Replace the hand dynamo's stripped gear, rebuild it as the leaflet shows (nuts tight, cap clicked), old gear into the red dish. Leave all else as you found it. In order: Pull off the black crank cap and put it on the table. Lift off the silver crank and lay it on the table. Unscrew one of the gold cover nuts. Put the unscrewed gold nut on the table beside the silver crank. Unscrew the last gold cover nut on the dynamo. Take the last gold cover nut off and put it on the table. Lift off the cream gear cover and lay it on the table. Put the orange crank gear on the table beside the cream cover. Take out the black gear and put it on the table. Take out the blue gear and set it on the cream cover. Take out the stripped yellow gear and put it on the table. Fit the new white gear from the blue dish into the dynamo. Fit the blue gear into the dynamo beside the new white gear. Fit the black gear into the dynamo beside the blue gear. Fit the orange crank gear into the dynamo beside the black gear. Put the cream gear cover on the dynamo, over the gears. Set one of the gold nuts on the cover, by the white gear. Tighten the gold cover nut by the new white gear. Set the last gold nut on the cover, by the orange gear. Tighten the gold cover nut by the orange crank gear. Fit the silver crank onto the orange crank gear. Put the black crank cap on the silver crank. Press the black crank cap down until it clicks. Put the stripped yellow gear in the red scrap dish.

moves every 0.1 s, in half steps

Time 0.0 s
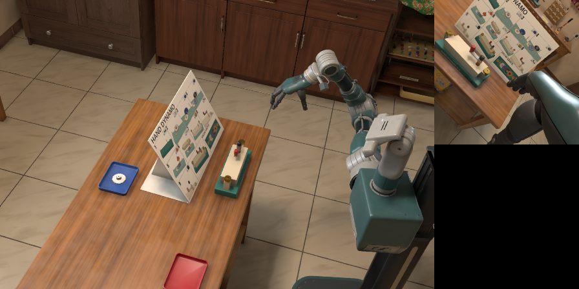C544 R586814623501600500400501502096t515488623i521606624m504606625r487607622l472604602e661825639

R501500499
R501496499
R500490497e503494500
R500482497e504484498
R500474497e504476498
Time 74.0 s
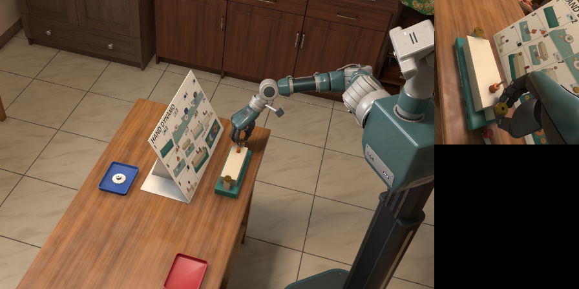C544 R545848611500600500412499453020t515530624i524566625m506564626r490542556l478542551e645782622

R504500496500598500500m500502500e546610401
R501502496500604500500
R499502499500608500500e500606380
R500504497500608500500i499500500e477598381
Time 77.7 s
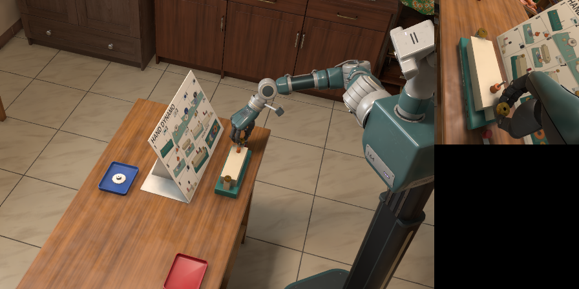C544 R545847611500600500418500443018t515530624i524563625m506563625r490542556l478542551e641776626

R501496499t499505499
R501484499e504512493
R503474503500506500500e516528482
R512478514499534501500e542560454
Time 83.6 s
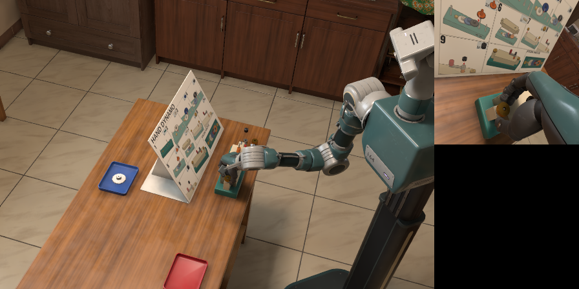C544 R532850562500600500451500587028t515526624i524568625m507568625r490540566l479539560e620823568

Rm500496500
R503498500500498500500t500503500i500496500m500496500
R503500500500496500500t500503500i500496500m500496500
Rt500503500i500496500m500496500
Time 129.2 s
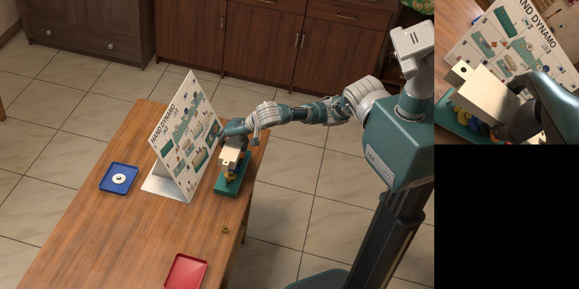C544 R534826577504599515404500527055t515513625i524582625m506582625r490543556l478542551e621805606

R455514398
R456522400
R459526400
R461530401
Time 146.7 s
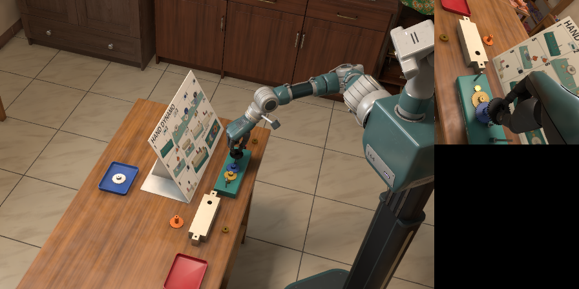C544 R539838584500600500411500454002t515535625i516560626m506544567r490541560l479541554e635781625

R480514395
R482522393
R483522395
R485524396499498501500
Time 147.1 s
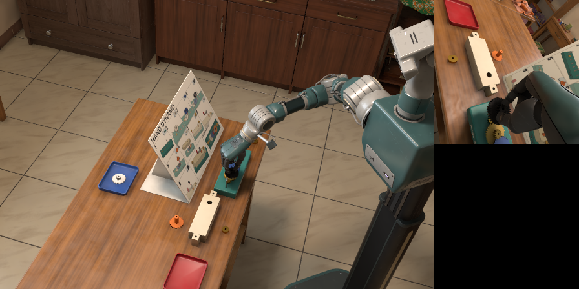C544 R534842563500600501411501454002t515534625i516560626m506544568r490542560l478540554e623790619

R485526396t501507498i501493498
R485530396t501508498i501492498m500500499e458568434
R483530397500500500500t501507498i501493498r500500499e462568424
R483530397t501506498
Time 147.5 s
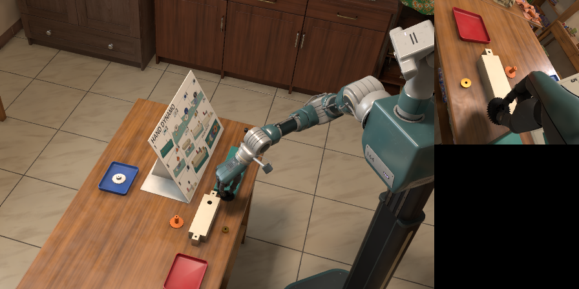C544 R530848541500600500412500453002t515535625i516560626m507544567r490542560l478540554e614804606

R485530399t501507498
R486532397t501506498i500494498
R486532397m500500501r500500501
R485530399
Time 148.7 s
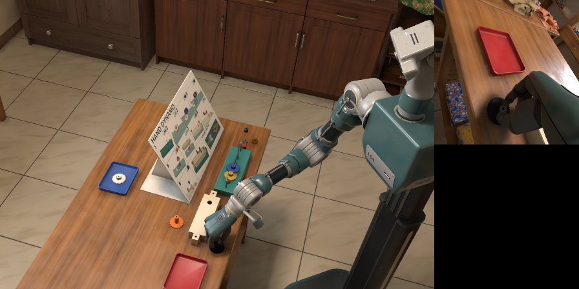C544 R523866503500600500412500452002t515534624i516559625m507544566r490542559l478541553e603819573

Rt501507498i501493498
Rt501506499i501495499
R504506501503502500500t500502500i500498500
R504504501t500499500i500501500
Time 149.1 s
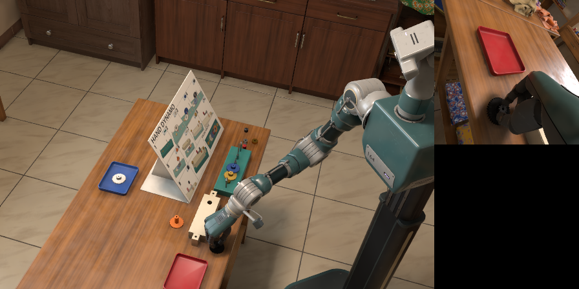C544 R523866503500600500412500452003t515534625i516559626m507544567r490542560l479540554e603819573

Rt500498500i500502500
R503504503500498500500t500498500i500502500
R503502503t500497500i499503500
R504498501500500500500t500495500i499505500m500500501
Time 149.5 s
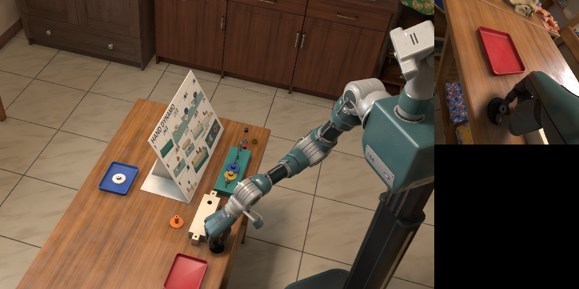C544 R523866503500600500412500452006t515532624i515561625m507544567r490542560l479540554e603819573

R504480501t500494500i499506500m500500502r500500502l500500502
R505458507l500499504
R508442535t500499500i500501500m500500502l500499504
R514442565m500500502r500500502
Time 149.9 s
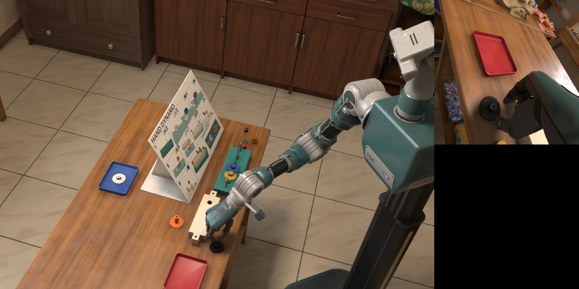C544 R524859506500600500412500452013t515527624i515566626m507544569r490542562l478539557e603818576

R518454590l500500502
R519468600m499500502r500500502
R520476603m499500502r500500502
R520476603m500500502
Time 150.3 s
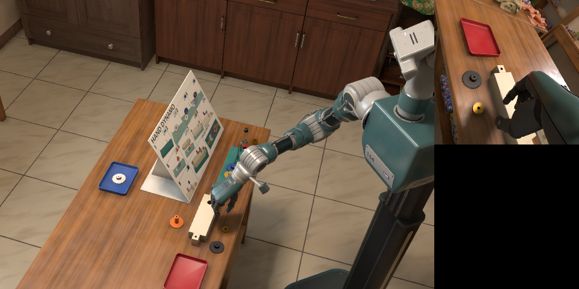C544 R528851529499600500412500452012t515528624i515566626m506544572r490542564l478539559e609811594

R520476603500502500500m500500502r500499501
R521476604m500500502r500499501
R521476604m500500502
R518476604r500499501
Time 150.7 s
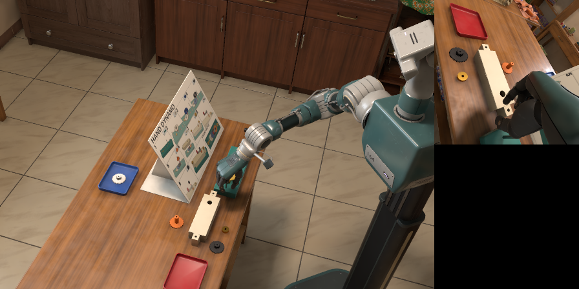C544 R532846551499600500412499453012t515528624i515566626m506544574r490541565l478539559e617799612

R518482604e543432559
R518492604e547438549
R520504603e547444538
R518514598
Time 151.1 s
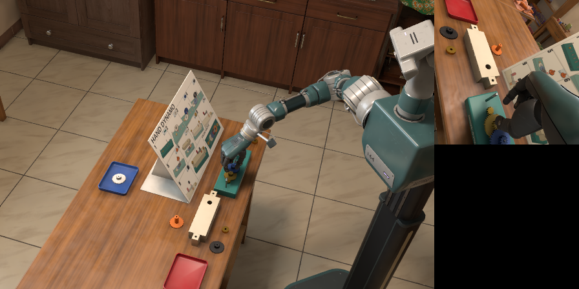C544 R536845573499600500412499453012t515528624i515566625m506544574r490540566l478539559e627786622

R516518583
R511518562
R506510532
R502504510
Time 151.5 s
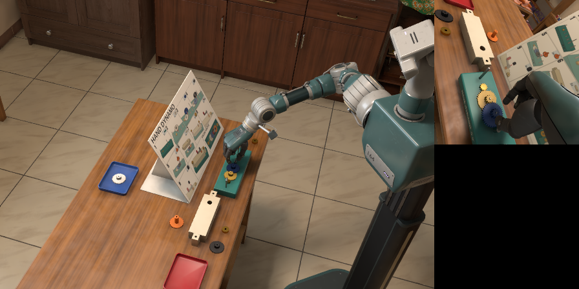C544 R538848585499600500412499453012t515528624i515566625m506544574r490540566l478539559e632780626

R501500499
hold
R501502499
R501520499
R499538499500502497500
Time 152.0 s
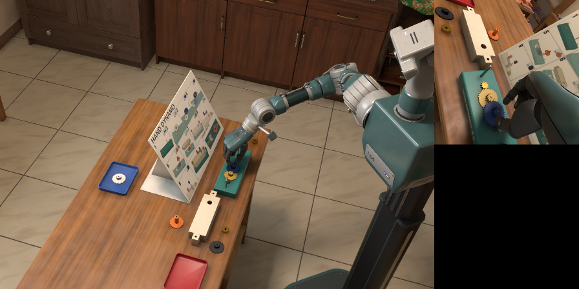C544 R538851585500600500412500453012t515528624i515566625m506544574r490540566l478539559e632780625

R499540499
R500530497500500500500
R503516497
hold
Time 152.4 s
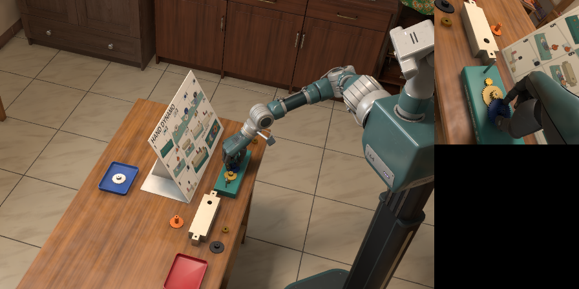C544 R537856585500600500411500454012t515528624i515565625m506544574r490540566l478539559e630782624

Rt500501500
R501504499
Rt500503500i500497500
Rt499505500i500495500
Rt500506500
Rt500505500i501495500
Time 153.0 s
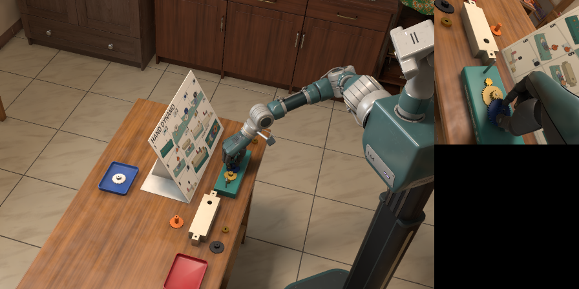C544 R537856585500600500411500454006t515532625i515561625m506544574r490540566l478539559e630782624

Rt500503500i501495500
Rt500500499i501495500
Rt500504499i500497499
Rt501509497i501494497m500500498r500500498l501500498
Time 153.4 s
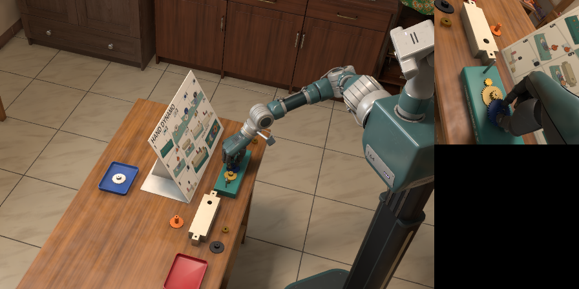C544 R537856584500600500411500454004t515532624i516559626m506544574r490540566l478539559e630782624

Rt501511497i501493497m500500497r500500497
Rt501509498m500500497r500500497l501501497
R504500498m500500497r500500497
R503484497m500500497r500500497l500500498
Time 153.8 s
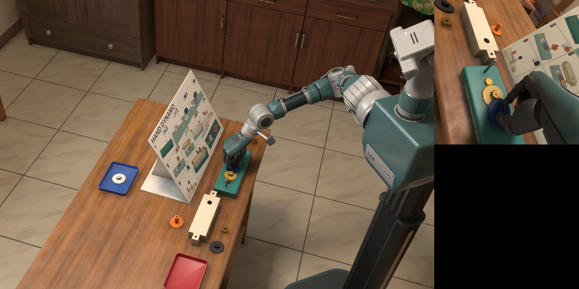C544 R537856585500600500411500454003t515534624i516559625m506544571r490540562l479540556e630782624

R501464496m500500497r500500497l500500498
R497440486t501505499i501494499m500500497r500500497l500500498
R492430471t500504499i500496499m500500497r500501498l500501498
R479442443
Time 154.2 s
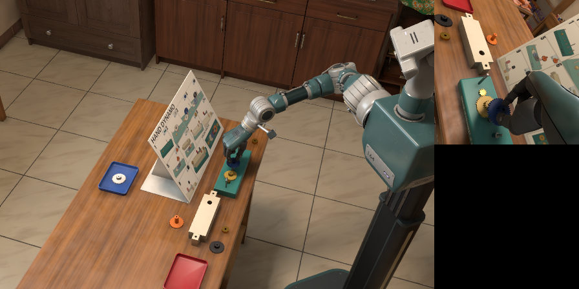C544 R536844581500600500411500454003t515533625i516559626m507544567r490541559l479541554e630780626

R467462418m499500500r500501500l500500501
R459480403m500500501r500501501
R459490400
R461500401
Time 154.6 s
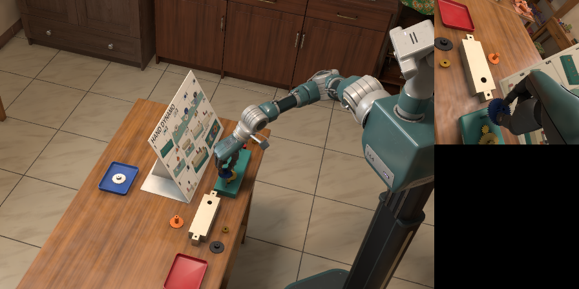C544 R528840561501600500412501453004t515533625i516559626m507544567r490542560l478540555e617786622

R462506402
R462514402t501505498i501494498
R462520402t501506498l501500499
R462522402t501508498i501493498m500500499r499500499
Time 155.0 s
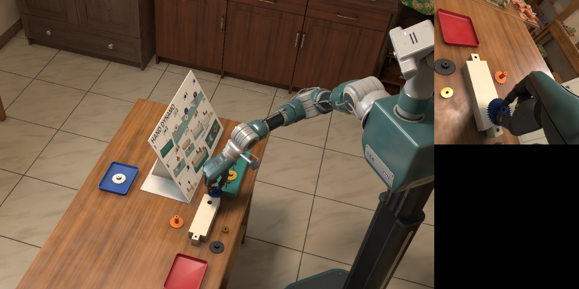C544 R520843543501600500412501453003t515533624i516559625m507544568r490542560l478540555e602797610

R462520402i501492498m500500498r499501498l500501498
R464520404t501509498m500500497
R465524408501498501500r500501498l500501498
R471532422
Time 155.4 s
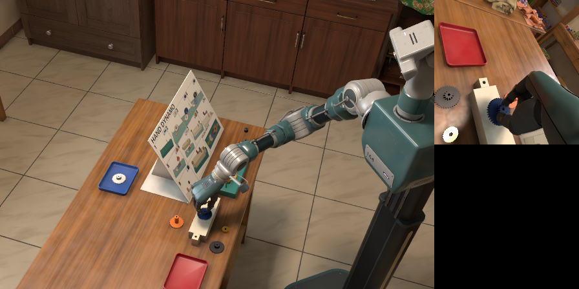C544 R511849521501600501412501452003t515534624i516559626m507544565r490543558l478541552e592807592

R479540443
R492540471499500501500
R500534492
R503520500t500507498m500501499r500500499
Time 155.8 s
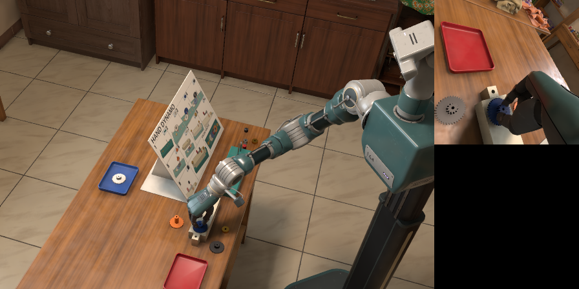C544 R508856515500600500412500452003t515534624i516559626m507544565r490543557l478542552e590810584

Rt500504499i501495498m500500501r500500501l500500501
Rt501505498i501495498l501499501
Rt501506498i501494498
Rt501505499i501495499
R504504501t500502500i500498500l500501500
R504502501500502500500t500500501i500501500m500500499r500500499
R504502501500500500500t500499500i500502500
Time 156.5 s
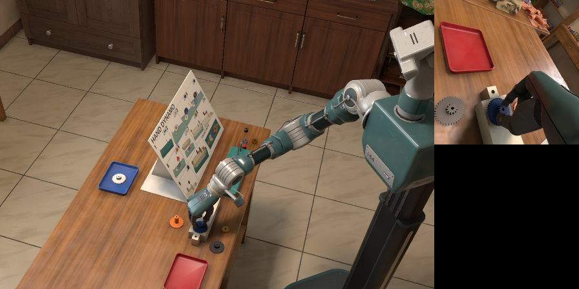C544 R508856515500600500412500453004t515533625i516559626m507544565r490542558l478541553e590811584

Rt500498500i500502500
R503502500t500497500i499502500
R503498500t500495500i499505500
R504480501t500494500
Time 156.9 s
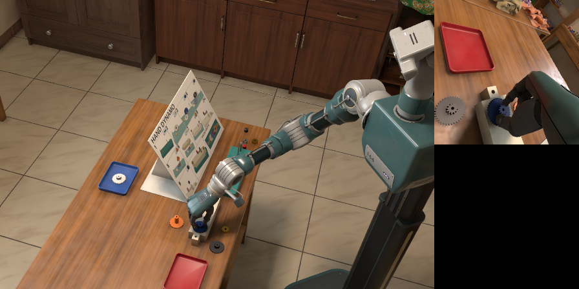C544 R509856515500600500412500452009t515529625i515563625m507544565r490542558l478542553e590811584

R507462507t500495500
R518460533t500499500m500500502r500500502l500499502
R531470567t500501500r500500504
R540478589m499499507l501498503
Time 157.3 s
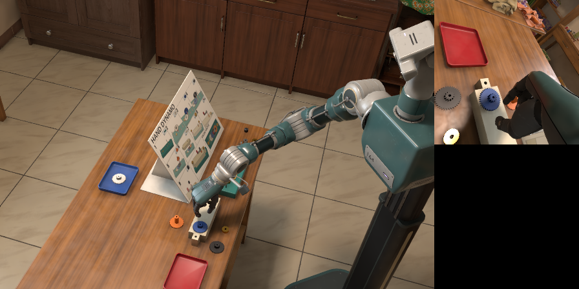C544 R513849525500600500412500452013t515527625i515566626m507544566r490542560l478541555e592808592

R543480592t500501500r500498505l500499502
R542482590m500501504
R542484590m500500502r500498504l500500502e551452577
R542484590m500500502r500500502
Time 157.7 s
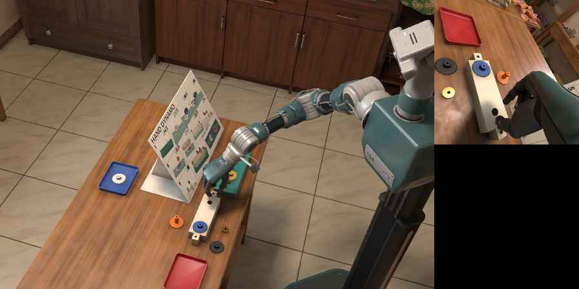C544 R521846545500600500412500452012t515528625i515566626m506543572r490540565l478540557e603798609

R543484589m500500502
R542486590500502500500m500500502l500500502
R542494590
R542506588
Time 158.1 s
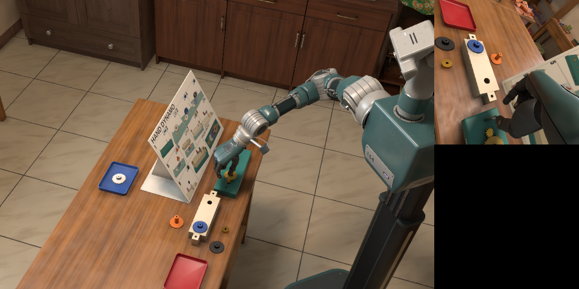C544 R530844564500600500411499453012t515528625i515566626m506543574r490540566l478540559e615785622

R537518581501500499500l501499501
R528528564
R519532545
R512524522
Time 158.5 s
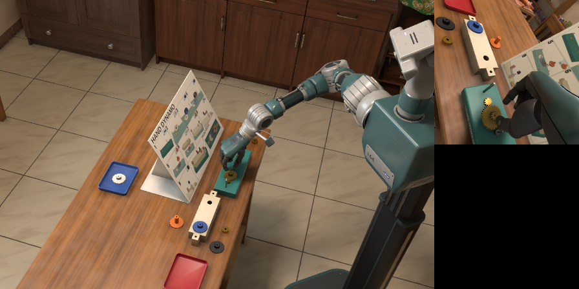C544 R535849577500600500411500454012t515528625i515566626m506543574r490540566l479539560e624779627

hold
hold
hold
R501520499
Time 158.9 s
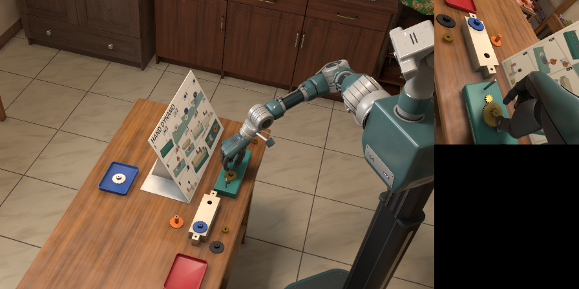C544 R535850577500600500411500454012t515528625i515566626m506543574r490540566l479539560e625779627

R500538500
R500542500
R499530499
R501516499
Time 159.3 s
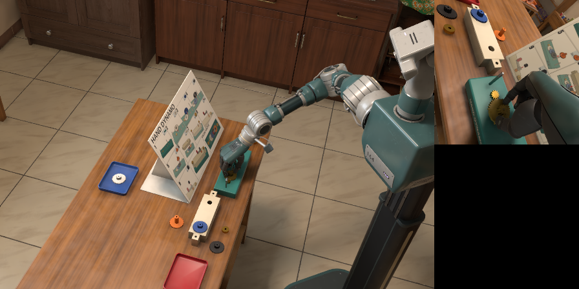C544 R535858577500600500411500454012t515528625i515566626m506543574r490540566l479539560e624782625

hold
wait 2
Rt500505500i500495500
hold
Rt500506500i501494500
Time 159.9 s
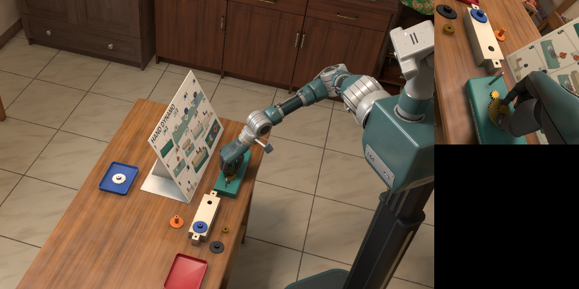C544 R535858577500600500411500454007t515531625i515563626m506543574r490540566l479539560e624782625

Rt500505500i501494500
Rt500503500i501494500
Rt500503499i500497499
Rt501507497i501493497m500500498r500500499l500501498
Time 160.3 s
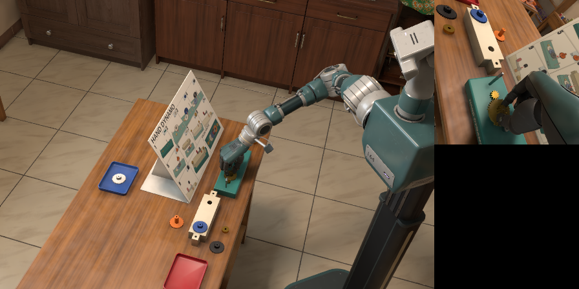C544 R535858577500600500411500454004t515533625i516559626m506543574r490540566l479539560e624782625

Rt501509497i501492497m500500497r500500497l501500497
Rt501509497m500500497l501500497
Rm500500497r500500497l501500497
R503492497m500500497r500500497
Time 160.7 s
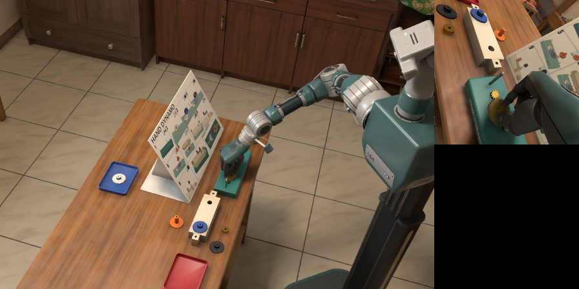C544 R535858577500600500411500454002t515534624i516559626m506543570r490540562l479539556e624782625

R503476497
R501452493500498500500t500506499m500500497r500500497l500500498
R502430489500496500500t501504499i501495498m500500497r500501498
R502426472500488500500l500501499
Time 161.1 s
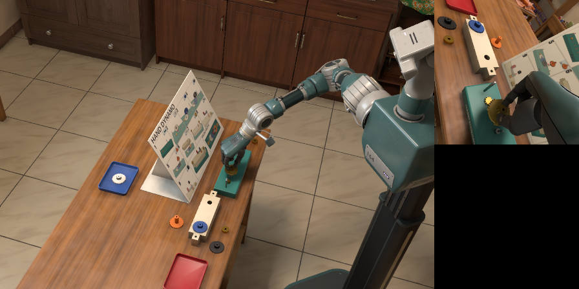C544 R535847576500600500412500452003t515533624i516559625m507544567r490541559l479539554e624778627

R499440450500476500500i501496499l500501500
R497462435501466499500m500500501r499501501
R496482428501464499500
R496494428500464500500
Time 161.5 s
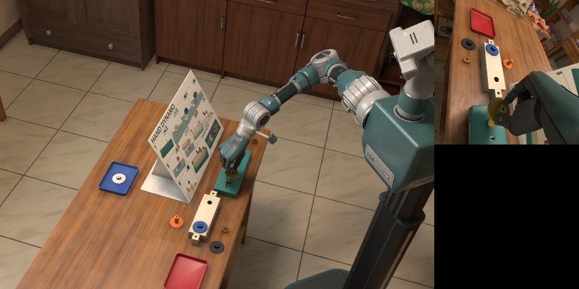C544 R535840564500600501424501435003t515534624i516560626m507544567r490541560l479540554e614771629

R496502431500466500500e433484493
R499518434500466500500t500506499i500494498e439502484
R499542434500466500500i501493498r500500499e449534472
R497564435500466500500t500507498i501492497m500501499e463564460
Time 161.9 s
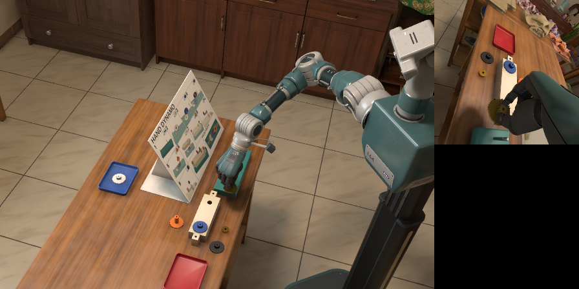C544 R534844550500600501443501418003t515534624i516559626m507544567r490542560l479540554e601772626

R499574434500466500500t500508498m500501498r500501498l500501499e472582447
R501576441500470500500t501509498i501492498r500501498l500501498
R501574455499478501500i501492498m500500498r500501498
R502564474499488501500m500500498
